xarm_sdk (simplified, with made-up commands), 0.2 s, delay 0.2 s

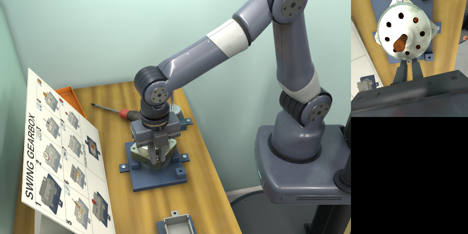R 475 184 84, 0 -1 -100, -93 -38 1, 14. Base. Camera 417 885 791, 1 -77 -63, -100 0 -1
arm.set_servo_cartesian([475.3, 183.6, 84.0, 179.7, -0.6, -67.9])
arm.set_gripper_position(106)
base.move(0.0, 0.0, 0.0)

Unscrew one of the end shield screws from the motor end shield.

arm.set_servo_cartesian([477.7, 183.7, 83.9, 179.6, -0.7, -100.1])
arm.set_gripper_position(44)
base.move(-0.1, 0.1, 0.0)
